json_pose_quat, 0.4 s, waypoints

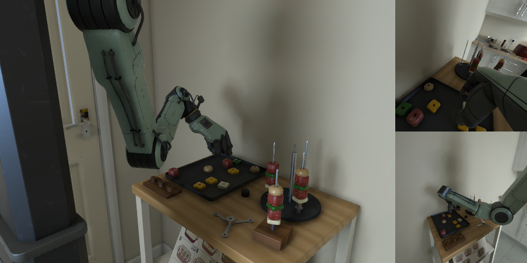R 593 166 117, 34 1 -94, 5 -100 1, 29, tips 20 23 148, 20 89 150, 8 52 89, -13 48 80. Base. Camera -253 -614 584, 65 69 -32, 73 -69 -1
{"arm": {"position": [0.593, 0.166, 0.117], "rotation": [0.001, 0.985, 0.027, 0.171], "gripper": 0.029, "thumb": [0.020, 0.023, 0.148], "index": [0.020, 0.089, 0.150], "middle": [0.008, 0.052, 0.089], "ring": [-0.013, 0.048, 0.080]}, "base": [0.000, 0.000, 0.000]}

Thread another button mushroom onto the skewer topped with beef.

{"arm": {"position": [0.610, 0.245, 0.077], "rotation": [-0.011, 0.983, 0.050, 0.174], "gripper": 0.028, "thumb": [0.020, 0.023, 0.149], "index": [0.019, 0.090, 0.150], "middle": [0.007, 0.052, 0.090], "ring": [-0.013, 0.049, 0.079]}}
